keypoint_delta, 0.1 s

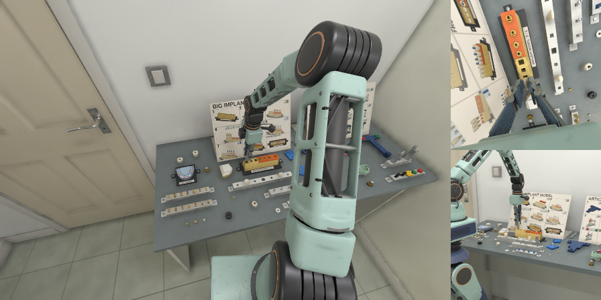R 106 636 543, 0 100 0, 24 0 -97, 16. Base. Camera 742, 0 74 67, 100 0 0

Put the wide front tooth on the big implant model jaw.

R500505500504500484496500516
